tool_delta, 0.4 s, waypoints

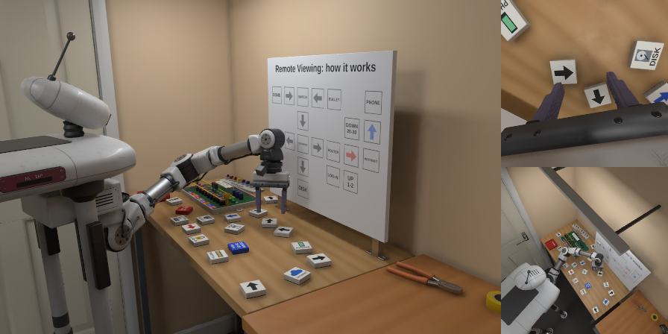R 52 444 1277, -4 99 -13, -98 -1 21, 68. Base. Camera 523, -1 23 97, 100 3 0

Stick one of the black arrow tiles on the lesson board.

R507458527499502518500 B500500500
